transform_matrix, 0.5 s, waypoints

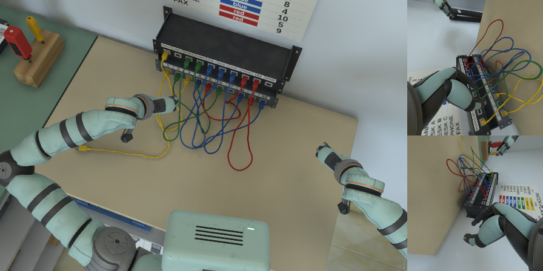R 529 -200 243, 63 -24 -74, 35 94 0, 13, tips 13 21 104, 13 58 105, 6 36 62. L 524 269 241, 61 27 -74, -40 91 0, 14, tips 12 -21 104, 13 -58 105, 5 -37 63. Base. Camera 21 11 1219, 41 11 -91, 33 -94 3
right matrix: -0.695 0.349 0.629 0.529 0.258 0.937 -0.235 -0.200 -0.672 -0.001 -0.741 0.243; gripper: 0.013; thumb: 0.013 0.021 0.104; index: 0.013 0.058 0.105; middle: 0.006 0.036 0.062
left matrix: -0.679 -0.404 0.613 0.524 -0.303 0.915 0.267 0.269 -0.668 -0.004 -0.744 0.241; gripper: 0.014; thumb: 0.012 -0.021 0.104; index: 0.013 -0.058 0.105; middle: 0.005 -0.037 0.063
base: 0.000 0.000 0.000

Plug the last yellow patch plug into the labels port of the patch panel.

right matrix: -0.694 0.349 0.629 0.529 0.258 0.937 -0.235 -0.200 -0.672 -0.001 -0.741 0.243; middle: 0.006 0.037 0.062
left matrix: -0.400 -0.851 0.341 0.458 -0.648 0.525 0.551 0.360 -0.648 -0.001 -0.761 0.192; thumb: 0.013 -0.021 0.104; index: 0.013 -0.057 0.105
